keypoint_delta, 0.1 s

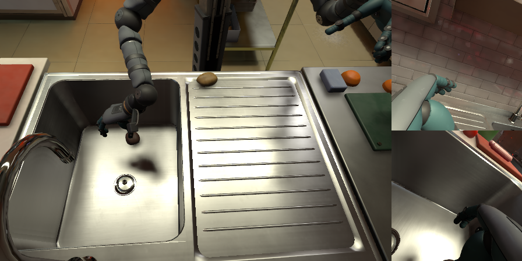R -237 691 413, -8 99 -7, -99 -8 7, 70, tips 15 4 124, 23 89 125, 6 89 125, -10 41 65, -22 39 59. L 347 289 420, -76 45 -48, -39 29 88, 96, tips 15 12 123, 21 -106 124, 4 -106 125, -13 -107 122, -28 -104 102. Camera 1410, 4 85 53, 100 -5 0

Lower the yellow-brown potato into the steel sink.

R502467494509499513500500483t500501500i500500500m500500500r500500500l500500500 L500500500
